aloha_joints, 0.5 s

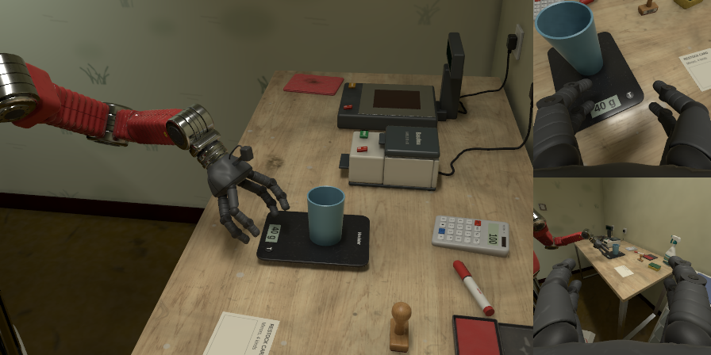R joints 57 25 -22 77 121 -86 28, 562 -91 327, -15 99 -8, 98 15 9, 126, tips 18 -74 147, 18 74 147, -18 74 147, -18 -74 147. L joints -41 36 54 130 -132 65 -75, 324 600 72, 67 27 -70, 37 -93 0, 85, tips 19 51 147, 18 -50 147, -18 -51 147, -18 51 146. Torso joints 466. Camera 1135 98 743, -73 46 -51, 56 83 -4
[-0.717, 0.635, 0.938, 2.266, -2.312, 1.129, -1.309, 0.68, 0.019, 0.051, 0.147, 0.018, -0.050, 0.147, -0.018, -0.051, 0.147, -0.018, 0.051, 0.146, 1.003, 0.441, -0.377, 1.345, 2.113, -1.508, 0.489, 1.00, 0.018, -0.074, 0.147, 0.018, 0.074, 0.147, -0.018, 0.074, 0.147, -0.018, -0.074, 0.147, 0.466]

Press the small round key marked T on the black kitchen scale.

[-0.669, 0.677, 0.854, 2.239, -2.351, 1.131, -1.273, 0.68, 0.019, 0.051, 0.147, 0.018, -0.051, 0.147, -0.018, -0.051, 0.147, -0.018, 0.051, 0.146, 1.003, 0.442, -0.377, 1.345, 2.113, -1.508, 0.489, 1.00, 0.018, -0.074, 0.147, 0.018, 0.074, 0.147, -0.018, 0.074, 0.147, -0.018, -0.074, 0.147, 0.466]
